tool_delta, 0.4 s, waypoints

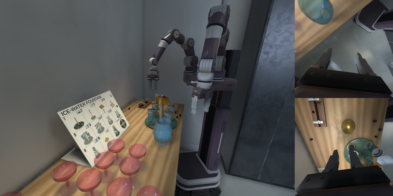R 53 268 1127, 0 100 0, 97 0 -23, 34. L 277 266 634, -1 100 -1, 89 1 45, 73. Base. Camera 507, 0 30 95, 100 -1 0

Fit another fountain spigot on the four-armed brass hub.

R578456532500501580500 L500500500 B500500500
